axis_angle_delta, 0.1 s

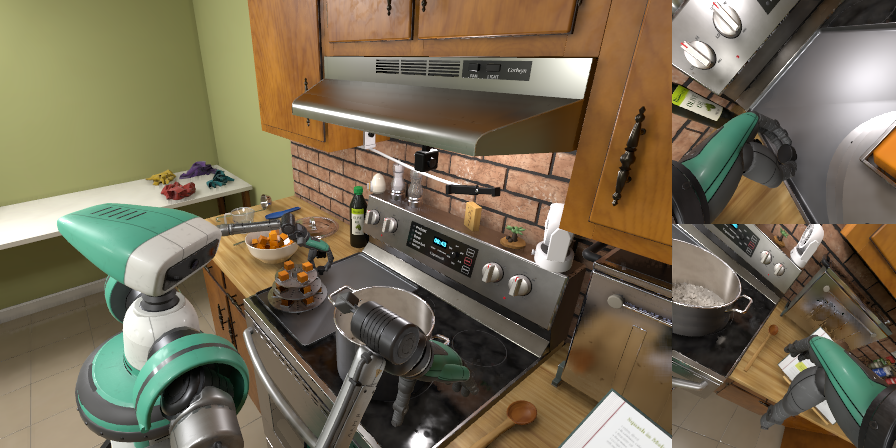R 329 -497 284, 0 0 -100, 100 0 0, 96, tips 15 -12 123, 21 106 124, 4 106 125, -13 107 122, -28 104 102. L 625 280 31, 0 0 -100, -96 26 0, 24, tips 16 -27 124, 24 -66 125, 6 -67 125, -10 -40 65, -21 -40 58. Base. Camera -17 -777 784, 51 75 -42, 82 -57 -3

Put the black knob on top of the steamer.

right position: 0.0 0.0 0.0
left position: 0.0 0.1 1.5; rotation: 0.00 0.02 1.00 0.7; gripper: 0.8; thumb: 0.1 -1.9 -0.6; index: -0.1 0.9 -0.3; middle: 0.0 1.1 -0.4; ring: 0.0 0.0 -0.3; little: 0.1 0.0 -0.2
